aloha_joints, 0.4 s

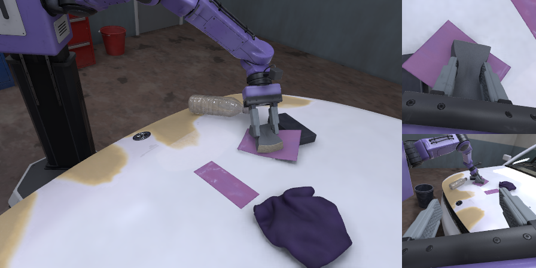R joints 141 41 32 102 62 -83 72, 452 -61 1145, -26 96 -7, 91 26 32, 94. L joints 120 42 -63 74 121 -76 77, 379 774 878, 69 13 -71, 4 -99 -13, 40. Torso joints 693. Camera 925 529 1304, -77 10 -63, 6 99 9
[2.093, 0.726, -1.107, 1.296, 2.120, -1.332, 1.346, 0.42, 2.470, 0.710, 0.556, 1.789, 1.088, -1.443, 1.263, 1.00, 0.693]

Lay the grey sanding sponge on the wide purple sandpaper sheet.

[2.075, 0.741, -1.083, 1.282, 2.123, -1.315, 1.329, 0.40, 2.468, 0.709, 0.557, 1.788, 1.088, -1.443, 1.263, 1.00, 0.693]
